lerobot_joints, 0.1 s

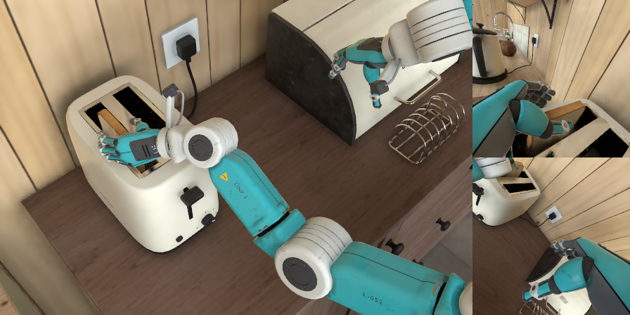R joints 124 11 -80 86 -97 98 -106, 356 30 1183, 0 0 -100, 100 0 0, 63, tips 10 -8 81, 14 69 82, 3 70 83, -8 70 80, -19 69 68. L joints 69 16 -11 53 -19 -55 110, 575 288 1099, 91 -9 -41, -10 -99 0, 40, tips 10 -6 82, 14 -56 83, 3 -56 83, -8 -56 80, -18 -57 72. Torso joints 392. Camera 86 476 1688, 45 -39 -80, -66 -76 0
{"right_j1.pos": 124.1, "right_j2.pos": 10.7, "right_j3.pos": -80.4, "right_j4.pos": 86.3, "right_j5.pos": -97.5, "right_j6.pos": 97.9, "right_j7.pos": -105.6, "right_grip.pos": 100, "right_thumb_x.pos": 9.8, "right_thumb_y.pos": -7.6, "right_thumb_z.pos": 81.3, "right_index_x.pos": 13.9, "right_index_y.pos": 69.4, "right_index_z.pos": 82.1, "right_middle_x.pos": 2.6, "right_middle_y.pos": 69.8, "right_middle_z.pos": 82.7, "right_ring_x.pos": -8.3, "right_ring_y.pos": 70.1, "right_ring_z.pos": 80.3, "right_little_x.pos": -18.6, "right_little_y.pos": 68.6, "right_little_z.pos": 67.6, "left_j1.pos": 69.1, "left_j2.pos": 16.4, "left_j3.pos": -10.7, "left_j4.pos": 53.0, "left_j5.pos": -18.8, "left_j6.pos": -55.3, "left_j7.pos": 110.0, "left_grip.pos": 64, "left_thumb_x.pos": 10.1, "left_thumb_y.pos": -5.7, "left_thumb_z.pos": 82.4, "left_index_x.pos": 14.3, "left_index_y.pos": -56.0, "left_index_z.pos": 82.6, "left_middle_x.pos": 2.7, "left_middle_y.pos": -56.0, "left_middle_z.pos": 82.8, "left_ring_x.pos": -8.3, "left_ring_y.pos": -56.2, "left_ring_z.pos": 80.2, "left_little_x.pos": -18.2, "left_little_y.pos": -56.9, "left_little_z.pos": 72.1, "t1.pos": 391.6}

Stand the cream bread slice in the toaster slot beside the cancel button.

{"right_j1.pos": 124.0, "right_j2.pos": 10.7, "right_j3.pos": -80.4, "right_j4.pos": 86.5, "right_j5.pos": -97.5, "right_j6.pos": 97.8, "right_j7.pos": -105.4, "right_grip.pos": 100, "right_thumb_x.pos": 9.8, "right_thumb_y.pos": -7.6, "right_thumb_z.pos": 81.3, "right_index_x.pos": 13.9, "right_index_y.pos": 69.4, "right_index_z.pos": 82.1, "right_middle_x.pos": 2.6, "right_middle_y.pos": 69.8, "right_middle_z.pos": 82.7, "right_ring_x.pos": -8.3, "right_ring_y.pos": 70.0, "right_ring_z.pos": 80.3, "right_little_x.pos": -18.6, "right_little_y.pos": 68.6, "right_little_z.pos": 67.6, "left_j1.pos": 65.6, "left_j2.pos": 20.8, "left_j3.pos": -10.3, "left_j4.pos": 68.9, "left_j5.pos": -11.1, "left_j6.pos": -65.6, "left_j7.pos": 103.8, "left_grip.pos": 65, "left_thumb_x.pos": 10.2, "left_thumb_y.pos": -5.4, "left_thumb_z.pos": 82.3, "left_index_x.pos": 14.3, "left_index_y.pos": -56.3, "left_index_z.pos": 82.6, "left_middle_x.pos": 2.6, "left_middle_y.pos": -56.4, "left_middle_z.pos": 82.7, "left_ring_x.pos": -8.2, "left_ring_y.pos": -56.1, "left_ring_z.pos": 80.2, "left_little_x.pos": -18.1, "left_little_y.pos": -57.0, "left_little_z.pos": 72.4, "t1.pos": 392.4}
